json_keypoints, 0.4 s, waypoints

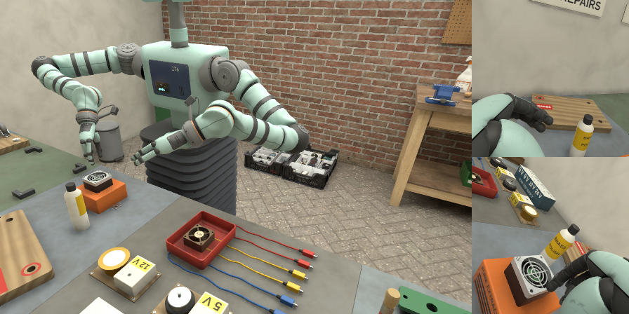R 410 -44 117, -1 17 -99, 83 54 9, 32, tips 13 8 105, 13 69 105, 5 36 62. L 434 228 219, 1 -81 -58, -100 -1 0, 73, tips 13 4 105, 18 -82 106, 4 -82 105. Base. Camera 889 740 544, -78 -44 -45, -50 86 3
{"right": {"points": [411.1, -64.5, 235.1, 388.4, -58.4, 114.6, 432.1, -29.9, 119.2], "thumb": [13.0, 8.0, 104.6], "index": [12.8, 69.4, 105.4], "middle": [5.3, 36.5, 62.0]}, "left": {"points": [433.3, 325.5, 288.1, 387.9, 227.1, 218.7, 481.0, 228.3, 218.5], "thumb": [12.6, 3.8, 104.8], "index": [17.6, -81.6, 105.7], "middle": [3.5, -82.2, 104.9]}, "base": [0.0, 0.0, 0.000]}

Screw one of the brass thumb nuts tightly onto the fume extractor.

{"right": {"points": [377.1, -78.7, 217.3, 364.1, -93.1, 96.6, 384.5, -50.8, 98.5], "thumb": [13.1, 10.5, 104.6], "index": [12.8, 65.9, 105.4], "middle": [5.3, 36.1, 61.5]}, "left": {"points": [433.8, 325.7, 287.6, 388.4, 227.4, 218.2, 481.5, 228.6, 218.0], "thumb": [12.7, 3.8, 104.8], "index": [17.6, -82.3, 105.2], "middle": [3.6, -82.0, 104.9]}, "base": [0.4, 0.2, 0.000]}
